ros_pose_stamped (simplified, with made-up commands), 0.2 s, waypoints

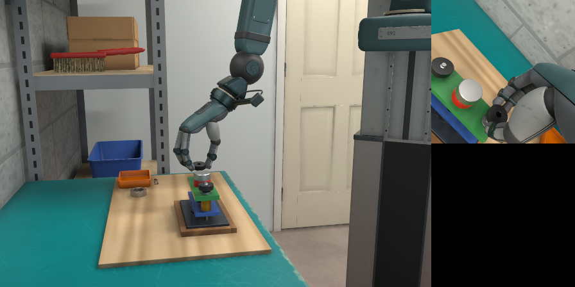R 458 -365 115, 1 -1 -100, 72 -70 2, 23, tips 16 27 124, 24 65 125, 7 65 125. Base. Camera 1235 104 350, -86 -47 -21, -48 88 -1
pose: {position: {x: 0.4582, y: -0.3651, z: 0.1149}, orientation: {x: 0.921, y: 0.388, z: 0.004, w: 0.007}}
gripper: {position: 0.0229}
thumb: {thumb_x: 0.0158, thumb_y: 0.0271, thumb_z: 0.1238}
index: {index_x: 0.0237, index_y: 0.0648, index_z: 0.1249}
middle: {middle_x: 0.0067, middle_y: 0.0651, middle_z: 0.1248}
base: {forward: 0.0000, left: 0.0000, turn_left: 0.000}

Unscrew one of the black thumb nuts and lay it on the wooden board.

pose: {position: {x: 0.4610, y: -0.3682, z: 0.1241}, orientation: {x: 0.922, y: 0.388, z: 0.004, w: 0.008}}
gripper: {position: 0.0079}
thumb: {thumb_x: 0.0162, thumb_y: 0.0391, thumb_z: 0.1206}
index: {index_x: 0.0228, index_y: 0.0586, index_z: 0.1234}
middle: {middle_x: 0.0064, middle_y: 0.0595, middle_z: 0.1228}
base: {forward: 0.0001, left: 0.0000, turn_left: 0.000}
